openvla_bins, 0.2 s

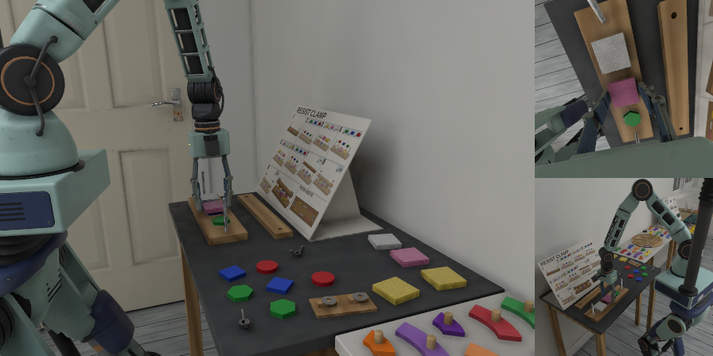R -141 58 1067, 4 96 26, 94 -12 31, 62. Base. Camera 386, -3 -96 -26

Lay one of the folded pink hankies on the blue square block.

128 128 128 129 128 129 130 128 128 128
